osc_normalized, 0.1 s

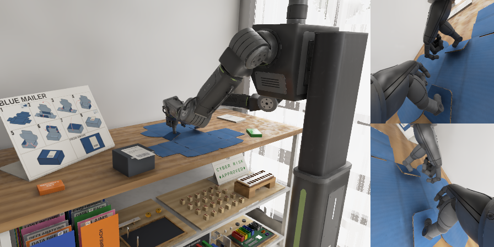R 627 -40 24, 7 7 -99, 74 66 10, 30, tips 11 10 91, 13 68 91, 5 37 62, -8 34 55, -18 33 50. L 626 58 24, 9 -7 -99, -76 64 -11, 30, tips 14 -10 91, 13 -68 91, 5 -37 63, -8 -34 55, -17 -33 50. Base. Camera -535 965 487, 74 -62 -27, -64 -77 2

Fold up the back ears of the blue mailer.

[-0.005, -0.038, 0.104, -0.001, -0.001, 0.020, 0.28, 0.000, 0.000, 0.000, 0.000, 0.000, 0.000, 0.000, 0.000, 0.000, 0.000, 0.000, 0.000, 0.000, 0.000, 0.000, -0.005, 0.037, 0.103, 0.004, -0.002, -0.027, 0.27, -0.007, -0.001, 0.000, 0.000, -0.007, -0.001, 0.000, 0.000, 0.000, 0.000, 0.000, 0.000, 0.000, 0.000, 0.000, 0.000, 0.000, 0.000]
